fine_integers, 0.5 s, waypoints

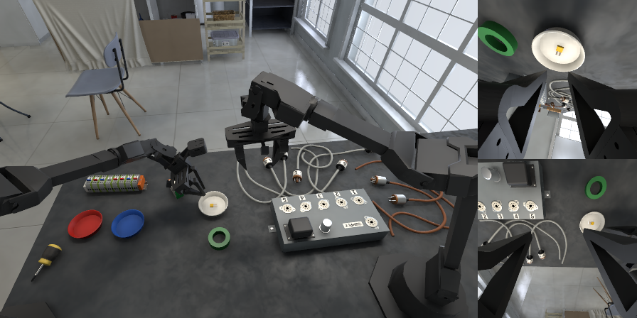R 334 -116 1041, 0 -4 -100, -5 100 -4, 66. L 399 37 880, -12 -58 -80, 98 7 -19, 27. Camera -79 -11 1472, 71 -9 -70, -13 -99 0
33413,-11577,104079,745,-31369,578,6600,39901,3654,87955,17943,20430,-7787,2702

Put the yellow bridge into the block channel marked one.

33403,-11598,104061,742,-31370,586,6600,39015,2132,85517,18977,16737,-8025,2709
